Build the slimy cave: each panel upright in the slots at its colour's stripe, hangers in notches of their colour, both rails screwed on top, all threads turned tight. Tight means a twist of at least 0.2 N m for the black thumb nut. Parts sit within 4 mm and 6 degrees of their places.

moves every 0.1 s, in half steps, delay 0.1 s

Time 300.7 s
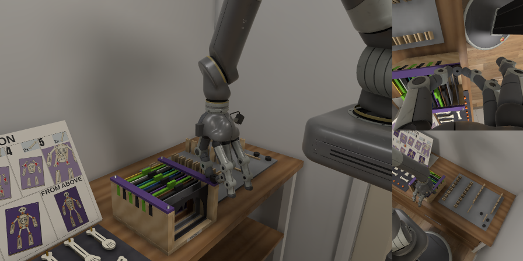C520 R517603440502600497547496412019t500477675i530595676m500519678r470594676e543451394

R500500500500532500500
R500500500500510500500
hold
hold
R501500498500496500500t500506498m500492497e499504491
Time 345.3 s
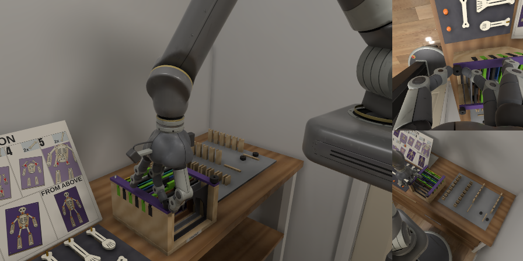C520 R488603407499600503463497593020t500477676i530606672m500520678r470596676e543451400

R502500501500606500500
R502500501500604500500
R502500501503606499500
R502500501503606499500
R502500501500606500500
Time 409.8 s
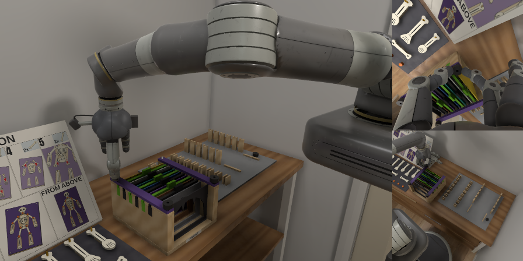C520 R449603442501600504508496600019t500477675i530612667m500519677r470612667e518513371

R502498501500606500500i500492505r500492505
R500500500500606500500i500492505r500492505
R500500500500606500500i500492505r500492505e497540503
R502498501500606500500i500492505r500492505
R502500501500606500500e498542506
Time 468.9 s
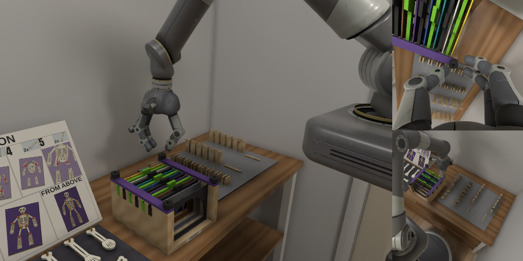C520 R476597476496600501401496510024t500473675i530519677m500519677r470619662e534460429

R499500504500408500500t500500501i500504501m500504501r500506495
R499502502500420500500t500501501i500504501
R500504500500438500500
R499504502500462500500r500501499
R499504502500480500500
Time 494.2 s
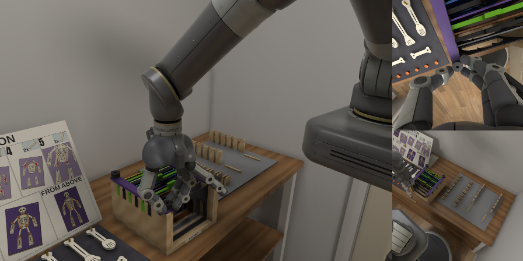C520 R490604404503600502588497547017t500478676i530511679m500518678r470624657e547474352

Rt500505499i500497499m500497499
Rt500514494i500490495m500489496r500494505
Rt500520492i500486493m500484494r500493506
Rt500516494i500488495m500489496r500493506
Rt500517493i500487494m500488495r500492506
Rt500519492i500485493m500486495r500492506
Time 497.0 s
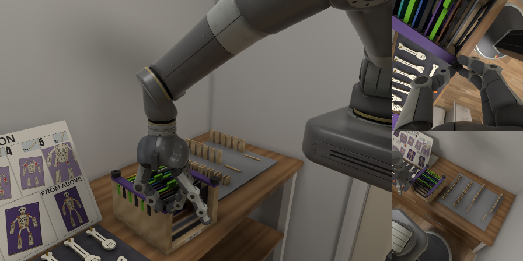C520 R487604403503600500598497482006t500483674i530508677m500512676r470598675e546484346

hold
hold
hold
hold
hold
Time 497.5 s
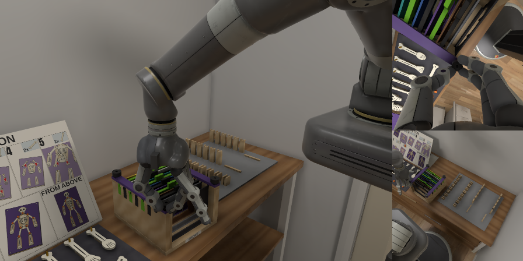C520 R487604404503600500598497482006t500483674i530508677m500512676r470598675e546484346

Rt500516493i500487494m500490496r500499500
Rt500505498i500496498m500497499
Rt500499500i500501500m500501500r500501500
Rt500498500i500502500m500502500r500501500
R502498501t500497500i500503500m500503500
Rt500496500i500505500m500505500r500501499
Rt500492500i500513500m500507501r500513492
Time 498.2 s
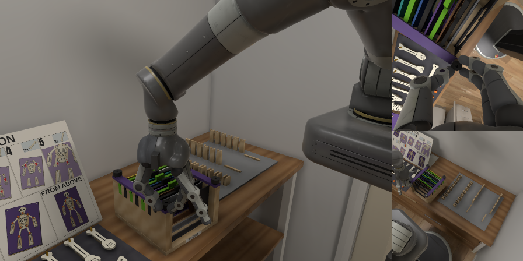C520 R487604403503600499598497481011t500480675i530512677m500515676r470599675e546484346

Rt500491500i500515500m500507501r500516490
Rt500491501i500511501r500516490
Rt500498501i500504501m500504501r500515489
Rt500502501i500499501r500511491
Ri500498500
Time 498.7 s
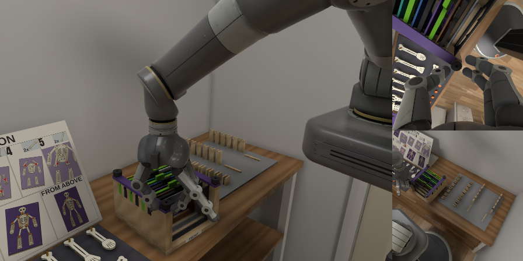C520 R487604404503600499598497480028t500471676i530526678m500522678r470619662e546484346

Rr500504496
hold
hold
R501480503
R504462506500496500500
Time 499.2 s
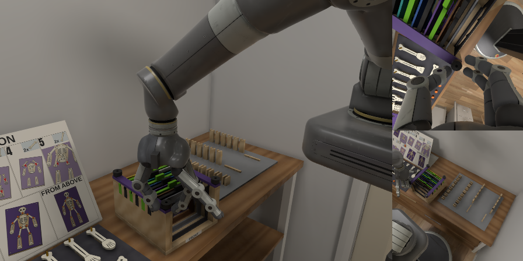C520 R487602404503600499598497480026t500474676i530524678m500523678r470624657e547482346

R523464520500486500500e514468509
R542478539500474500500e509462518
R562490561500458500500e503452535
R577496577500448500500
R588500584500444500500
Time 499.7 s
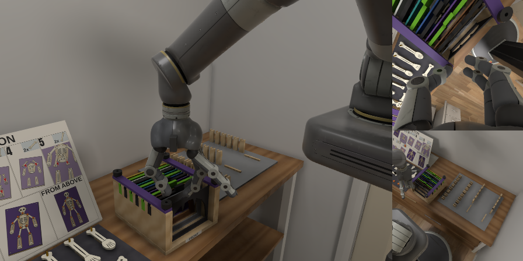C520 R498597414503600500600497505026t500474676i530524678m500523678r470624657e549470354

R586500582501446498500
R576500574501452498500
R562500561503458499500
R543502542503472499500
R524506523501484498500
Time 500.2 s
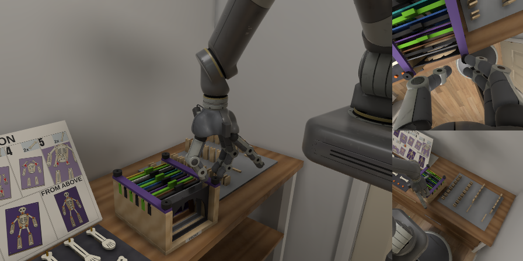C520 R518597434502600502587497548026t500474676i530524678m500523678r470624657e547458371

R508506509
R501502503
hold
hold
R500500500
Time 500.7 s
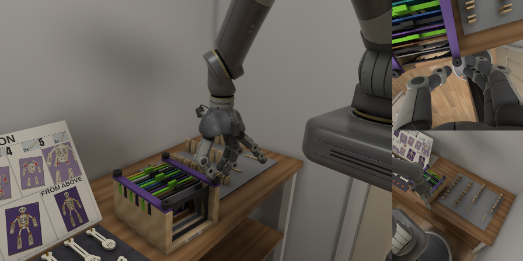C520 R520598436503600502585497552026t500474676i530524678m500523678r470624657e547458372

hold
hold
R500512500
R500526500
R500528500
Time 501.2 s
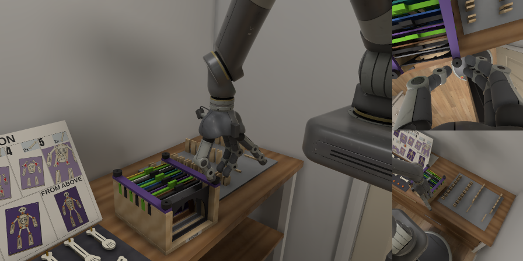C520 R520602436503600502585496552026t500474676i530524678m500523678r470624657e544459372

R500524500
R502514501
hold
hold
hold
hold
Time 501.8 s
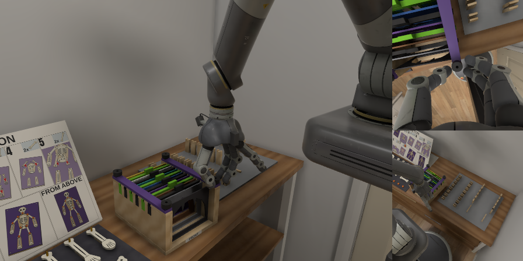C520 R520604436503600502585496552026t500474676i530524678m500523678r470624657e542461373

Rt500506500i500495500m500495500
hold
Ri500495500
Rt500506500i500495500m500495500
Rt500501500i500495500m500495500
Ri500495500m500495500
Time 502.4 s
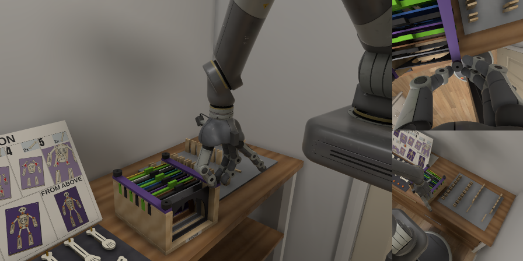C520 R520604435503600502585496552014t500480677i530517678m500517678r470624657e542461373

Rt500499499i500495500m500495500
Ri500495500m500500499
R500500500i500495500m500501500
Ri500495500
Rt500501500i500499500m500499500
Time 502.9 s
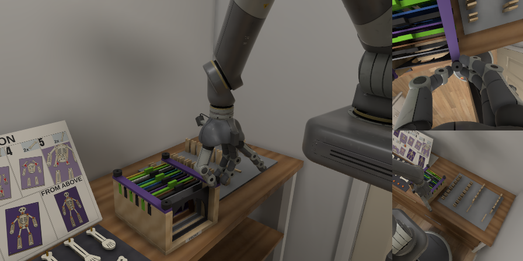C520 R520604436503600502585496552015t500478676i530511679m500516678r470624657e542461373

Rt500511496i500492496m500492497r500497503
Rt500521491i500485492m500484493r500494505
Rt500523489i500482491m500482492r500493506
Rt500518492i500485493m500486494r500492506
Rt500520491i500483492m500485494r500492506
Rt500522490i500481491m500484493r500492506
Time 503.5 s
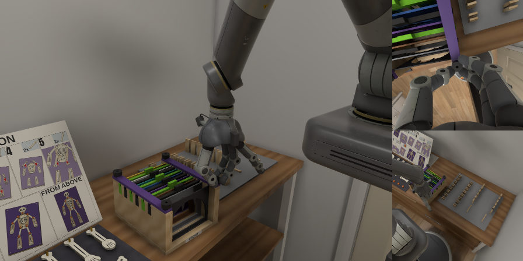C520 R520604435503600502585496552007t500482675i530510677m500512677r470616663e542461373

Rt500523489i500480490m500483492r500492505
Rr500492505
R498498499499506502500r500492505
R498498499499516502500r500492505
R496498499500530500500r500492505e496516480
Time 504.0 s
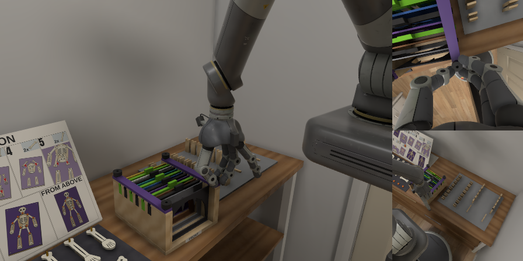C520 R520604435503600502588497547006t500483674i530509677m500512677r470604672e542462372

R494498500500546500500r500493504
R492498499499554502500
R491498501499558502500
R491498501500558500500
R491496501500558500500
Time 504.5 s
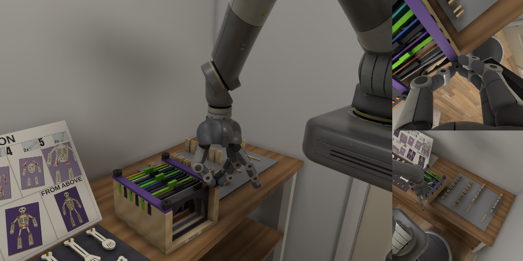C520 R518604435503600500600497506005t500483674i530509677m500512677r470597676e540468366

R493496502499554502500
R495498503499544502500
R497498503500530500500
R499496502500516500500
hold
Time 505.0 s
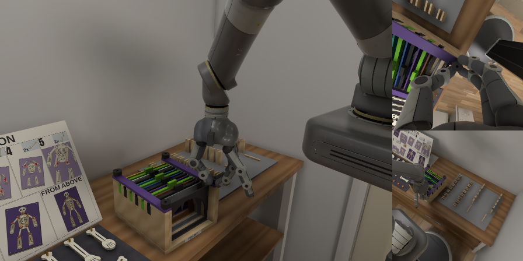C520 R517604435503600499595497470005t500483674i530509677m500512677r470597676e539472363

hold
hold
hold
hold
hold
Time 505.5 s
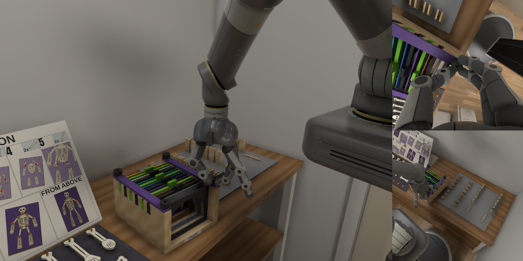C520 R517604435503600499595497469005t500483674i530509677m500512677r470597676e539472363

hold
Rt500514494i500487494m500489495
Rt500503499i500497499m500497499
Rt500499500i500501500m500501500
Rt500498500i500502500m500502500
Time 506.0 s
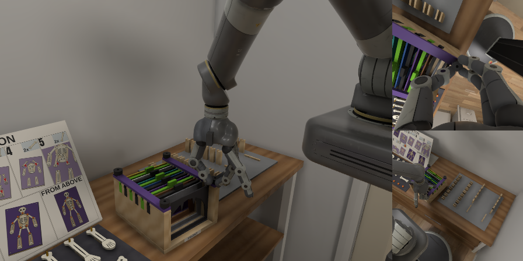C520 R517604435503600499595497469007t500482675i530509678m500513677r470597676e539472363

Rt500497500i500503500m500503500
Rt500495500i500507500m500506500r500503498
Rt500492500i500514500m500509500r500515491
Rt500491501i500515500m500508501r500520487
Rt500494501i500509500m500505501r500519488
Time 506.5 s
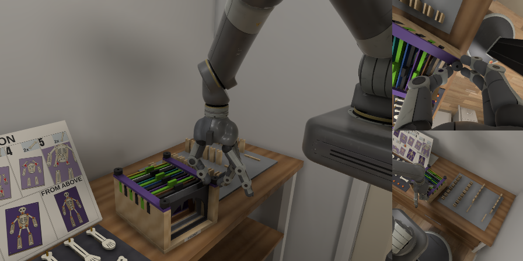C520 R517604435503600499595497468022t500475675i530519678m500520677r470604672e539472363

Rt500500501i500502500r500514490
Rr500509493
Rt500503500r500505496
Rr500503497
hold
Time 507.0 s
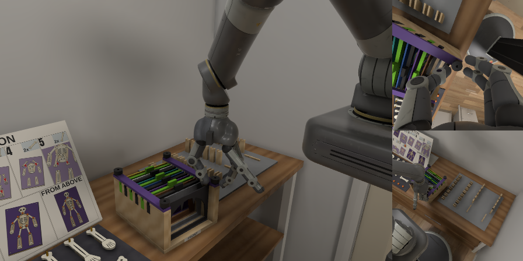C520 R517604435503600499595497468027t500474676i530524678m500523678r470623659e539472363

R500500500
hold
Re502480520
Re506460540
Re507456547
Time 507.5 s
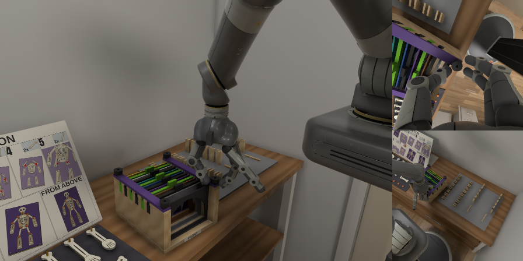C520 R517604435503600499595497468026t500474676i530524678m500523678r470624657e539468367

R502500501e507460547
Re507462547
Re510464546
Re510468546
Re508470545
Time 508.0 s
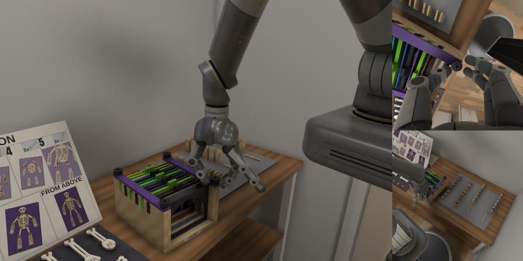C520 R517604435503600499595497468026t500474676i530524678m500523678r470624657e542458380

Re508472545
Re509476543
Re509478541
R500496500t500496500i500504500m500505500e511480535
R500478500t500487500i500512500m500513500e521478518
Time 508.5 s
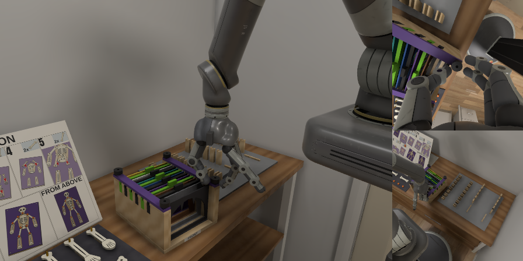C520 R517604435503600499595497468026t500474676i530524678m500523678r470624657e544451391

R500458500t500483500i500516500m500516500
R504438495m500513500
R511426491
R523426482500500500500
R535430472e599450502
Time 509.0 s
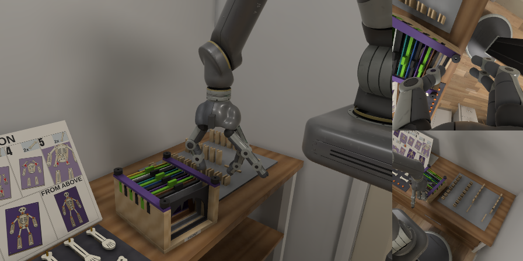C520 R519587433502600499595498468059t500458676i530540678m500540678r470624657e561441390

R542442463500500500500e607448526
R547452461502500501500e609450552
R540466469e590464552
R520484484500500500500e545484528
R506496494
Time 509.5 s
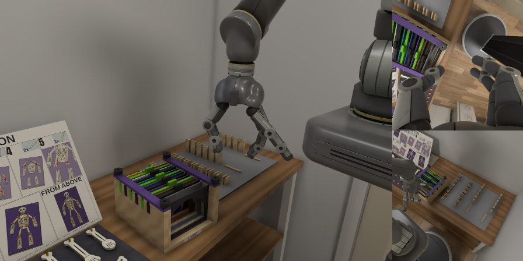C520 R529576425501600500595499468060t500457676i530540678m500540678r470624657e585430400

R499500497
hold
hold
hold
hold
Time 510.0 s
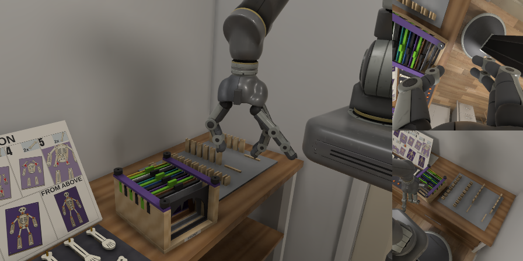C520 R529576425501600500595499468060t500457676i530540678m500540678r470624657e585430400

hold
hold
hold
hold
hold
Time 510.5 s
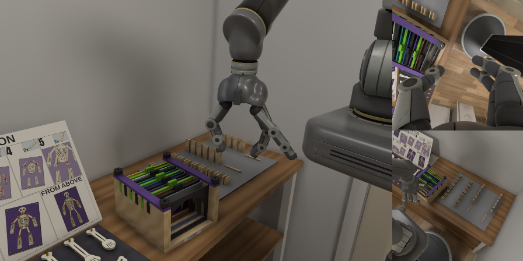C520 R529576425501600500595499468060t500457676i530540678m500540678r470624657e585430400

hold
hold
hold
hold
hold
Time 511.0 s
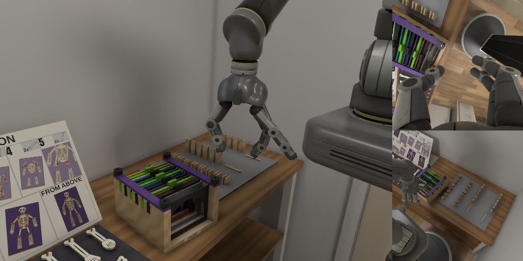C520 R529576425501600500595499468060t500457676i530540678m500540678r470624657e585430400

done
